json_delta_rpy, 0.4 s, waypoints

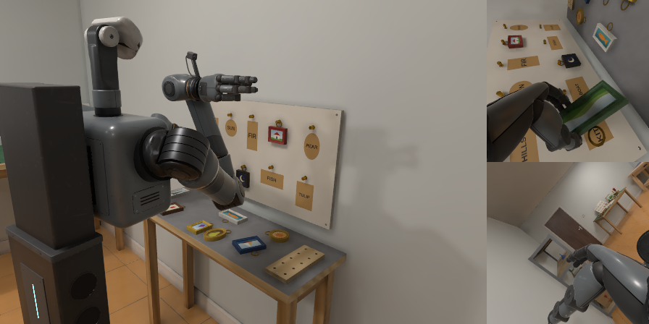R 288 -258 571, 62 -78 0, -78 -62 0, 96, tips 17 -10 123, 29 104 124, 6 104 124, -13 40 66. L 658 262 261, 80 23 -55, -24 97 6, 54, tips 17 -11 124, 27 -81 125, 6 -82 124, -13 -42 57. Base. Camera -431 -726 596, 80 54 -26, 56 -83 2

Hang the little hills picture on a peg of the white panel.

{"right": {"position": {"x": -0.1, "y": -0.2, "z": 0.0}, "thumb": {"thumb_x": 0.1, "thumb_y": -0.2, "thumb_z": 0.5}, "index": {"index_x": -0.3, "index_y": 0.1, "index_z": 0.0}, "middle": {"middle_x": 0.0, "middle_y": 0.1, "middle_z": 0.0}, "ring": {"ring_x": 0.0, "ring_y": 0.0, "ring_z": 0.1}}, "left": {"position": {"x": 6.2, "y": -2.8, "z": 36.9}, "rotation": {"roll": 18.4, "pitch": -7.2, "yaw": -15.8}, "grip": 0.42, "thumb": {"thumb_x": 2.0, "thumb_y": -24.2, "thumb_z": -3.1}, "index": {"index_x": -1.0, "index_y": 12.4, "index_z": -1.8}, "middle": {"middle_x": 0.0, "middle_y": 12.2, "middle_z": -2.8}, "ring": {"ring_x": 0.2, "ring_y": 0.7, "ring_z": 0.8}}}
